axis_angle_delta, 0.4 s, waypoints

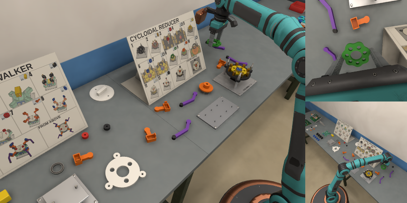R 845 -76 100, -2 0 -100, -42 91 1, 77. Base. Camera -38 772 741, 63 -36 -69, -43 -90 7

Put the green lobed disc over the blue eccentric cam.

position: -13.4 -2.5 3.5; rotation: 0.07 0.18 0.98 24.0; gripper: 6.7
base: 0.0 0.0 0.0
